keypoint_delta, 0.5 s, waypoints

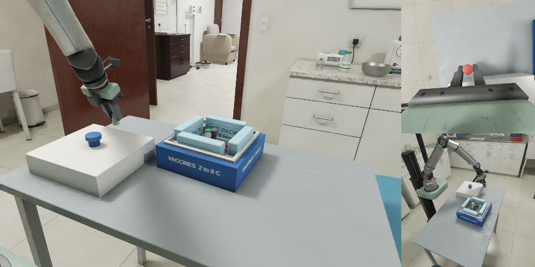R -269 303 813, 19 90 38, 90 0 -43, 23. Camera 1190, 1 40 91, 100 -3 0

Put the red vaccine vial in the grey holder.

R652445462556499472507499479
